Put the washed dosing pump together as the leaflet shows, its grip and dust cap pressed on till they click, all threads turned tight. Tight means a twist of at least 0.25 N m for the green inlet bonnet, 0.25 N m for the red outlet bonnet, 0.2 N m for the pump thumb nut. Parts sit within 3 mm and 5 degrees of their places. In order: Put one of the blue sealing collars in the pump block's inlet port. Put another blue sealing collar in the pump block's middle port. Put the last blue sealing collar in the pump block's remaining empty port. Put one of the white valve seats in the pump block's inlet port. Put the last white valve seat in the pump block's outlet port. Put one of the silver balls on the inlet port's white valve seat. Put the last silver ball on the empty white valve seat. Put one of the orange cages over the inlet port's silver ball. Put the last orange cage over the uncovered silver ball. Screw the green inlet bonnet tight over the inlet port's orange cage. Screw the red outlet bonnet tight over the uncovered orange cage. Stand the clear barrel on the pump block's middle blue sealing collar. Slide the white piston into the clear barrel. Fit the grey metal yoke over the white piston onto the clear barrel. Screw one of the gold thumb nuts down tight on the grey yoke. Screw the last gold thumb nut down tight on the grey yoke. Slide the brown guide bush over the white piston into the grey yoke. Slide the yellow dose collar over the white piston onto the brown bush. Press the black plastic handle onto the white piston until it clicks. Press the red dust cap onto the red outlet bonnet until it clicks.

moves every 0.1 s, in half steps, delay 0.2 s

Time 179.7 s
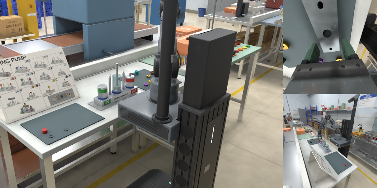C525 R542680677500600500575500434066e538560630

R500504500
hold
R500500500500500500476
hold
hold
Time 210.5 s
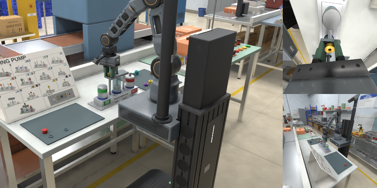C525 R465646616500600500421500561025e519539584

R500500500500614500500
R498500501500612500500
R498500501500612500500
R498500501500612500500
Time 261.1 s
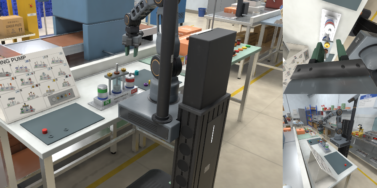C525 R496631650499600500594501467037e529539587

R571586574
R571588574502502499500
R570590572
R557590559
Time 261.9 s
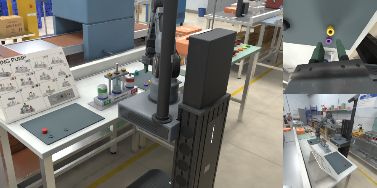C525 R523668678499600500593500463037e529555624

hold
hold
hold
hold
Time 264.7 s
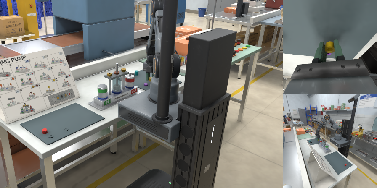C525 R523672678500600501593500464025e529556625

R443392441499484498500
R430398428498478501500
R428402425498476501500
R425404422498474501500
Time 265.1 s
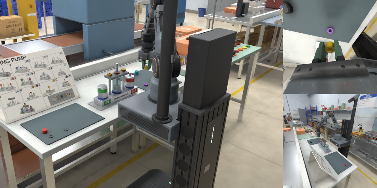C525 R510646665500600501597500477025e527544604

R424406420498472501500
R424408420498470501500
R421414417497468500500
R416436411497462500500
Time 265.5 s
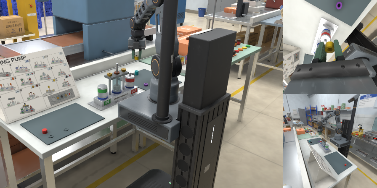C525 R494626647500600501600500498025e530538583

R412466409498460501500
R422504421498464501500
R439534436498470501500
R461546459498482501500
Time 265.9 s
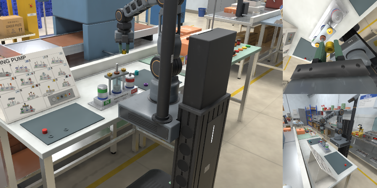C525 R477621629500600500597500525025e533537576

R482538481498492501500
R493522495
R497508500
hold
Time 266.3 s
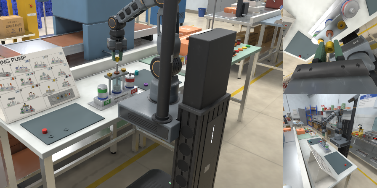C525 R473628626499600500595501530025e531537578

hold
hold
R502504499
R502508499
R502510499
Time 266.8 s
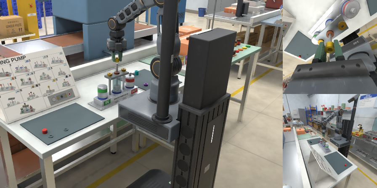C525 R473628626499600500595501530025e530537578

R500510500
R500512500
R500516500
R500526500
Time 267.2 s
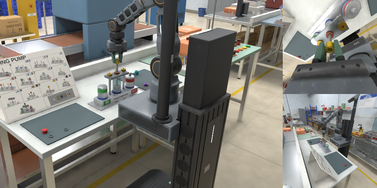C525 R474631625500600500595501530025e529538579

R500534500
R500540500
R500542500
R500534500
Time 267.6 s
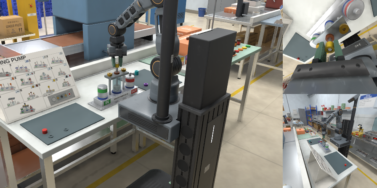C525 R474638625500600500595501530025e526538582

R500522500
R500510500
R500504500
hold
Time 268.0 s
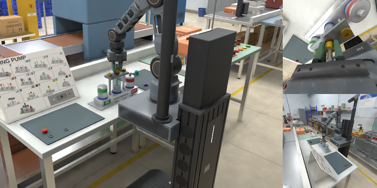C525 R473643625499600500595501530025e523539584

hold
R500500500
hold
hold
hold
R500500500500500500510
R500500500500500500508
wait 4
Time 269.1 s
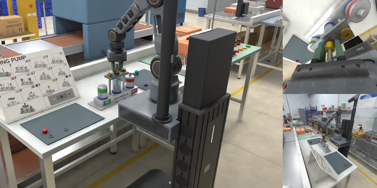C525 R473643625499600500595501530033e523539584

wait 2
R500484500
R500464500
R500432500
R500412503
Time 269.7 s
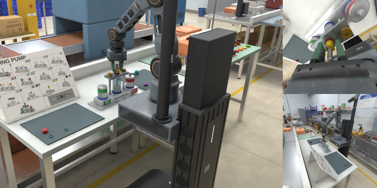C525 R473639625499600500595501530033e525538582

R503408516500502500500
R509420536500508500511
R516448567500514500500
R523480590499518498500
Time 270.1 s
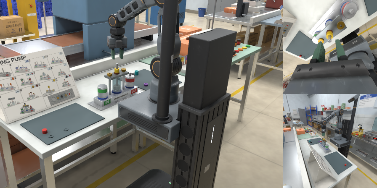C525 R474621629499600500596501528033e532537577

R527510608500520497500
R530534615502520499500
R529558611500518500500
R527574608500514500500
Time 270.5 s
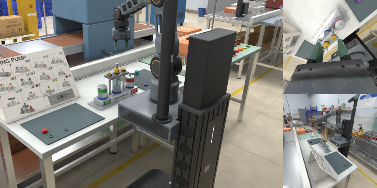C525 R481622654500600500599500513044e525539587

R524584605502512499500
R526586601503510500500
R527586599503508500500
R527588602502506499500
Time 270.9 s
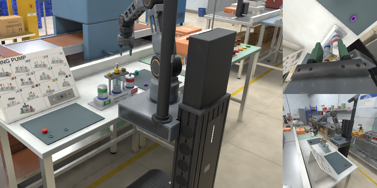C525 R485637673500600499600500505044e518546607

R526588601502506499500
R523590597503506500500
R520588584
R518586568500502500500
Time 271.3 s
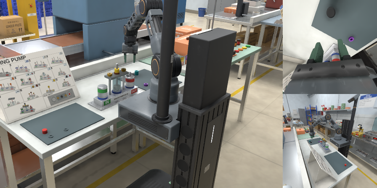C525 R490655694500600500600500500044e515561627

R510568541
R504544517
R501520504503500500500
R501508502
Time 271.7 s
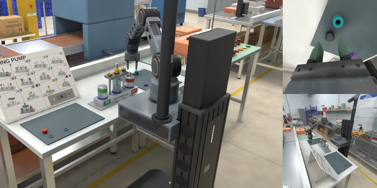C525 R493669704500600499600500499044e514573637

hold
hold
hold
R500510500
R499524498
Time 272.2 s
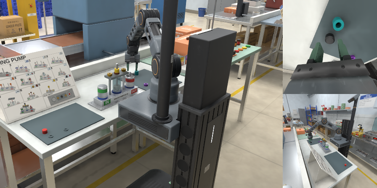C525 R493670704500600500600500499044e514573637

R500538500
R500546500
R500542500
R500530500
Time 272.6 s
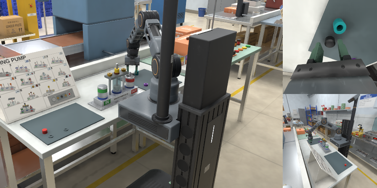C525 R493679704500600500600500499044e513577640

R500514500
R500504500
hold
R500500500500500500474
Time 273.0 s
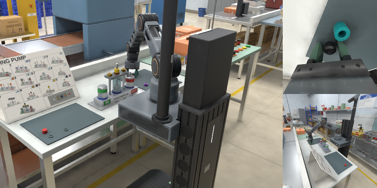C525 R493682704500600500600500499044e513580641

hold
hold
hold
hold
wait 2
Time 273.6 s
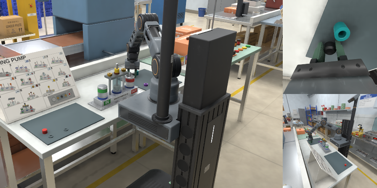C525 R493682704500600500600500499031e513580641

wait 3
R500482500
R500458497
R496426483500496500500
R491404464500492500500
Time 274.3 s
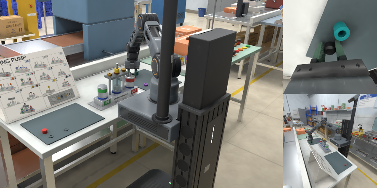C525 R493679704500600500600500499031e513577639

R483396439500486500500
R478400417497480500500
R476406405497476500500
R475408401499474498500
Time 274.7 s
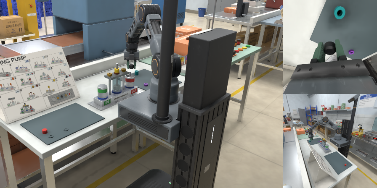C525 R490657692500600501600500509031e515560626

R474408399499472498500
R474408399498472501500
R476408398498470501500
R476412398499468498500
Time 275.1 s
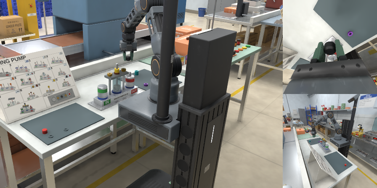C525 R485637671500600501596500529031e519545605

R472418394499464498500
R471432389497462500500
R471460384497456500500
R470494385497454500500
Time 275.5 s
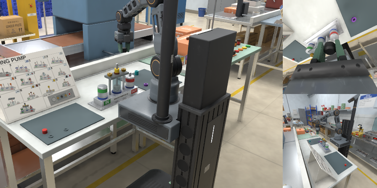C525 R480621651500600501587499549031e527538585

R475530404497460500500
R481552427498470501500
R490552459500482500500
R494538484
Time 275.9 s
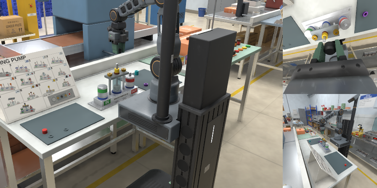C525 R475622629500600500568500573031e532537577

R497520497
hold
hold
hold
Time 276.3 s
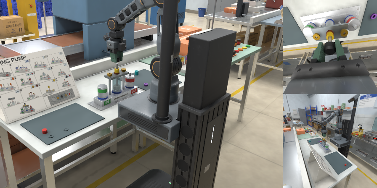C525 R473629625500600501564499577031e530537578

hold
R503504500
R503508500
R501510502
R500510500
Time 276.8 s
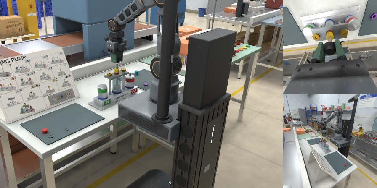C525 R474630625500600501564499576031e530537578

R500512500498498501500
R500514500
R500516500500500500500
R500518500
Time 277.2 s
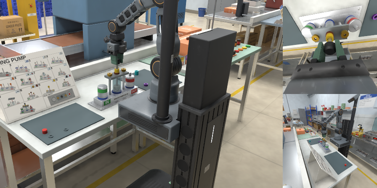C525 R474632625500600500564500577031e529538579

R500516500
R500516500
R502520499
R502526499
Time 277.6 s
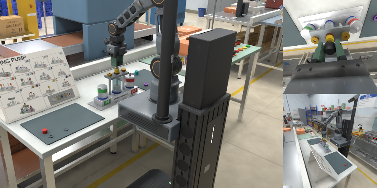C525 R474634625500600500564500577031e528538580

hold
hold
hold
R502516499
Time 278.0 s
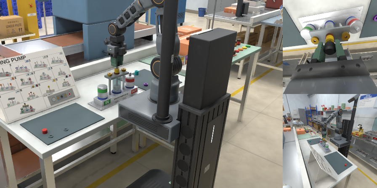C525 R474635625499600501564500577031e528538580

R502510499
R502502499
R502494499
hold
hold
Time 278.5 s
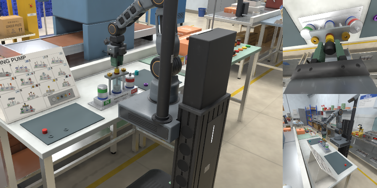C525 R474634625500600500564500577031e528538580

hold
R500502500
R500504500499500498510
R502504499499500498508
R502502499500500500500
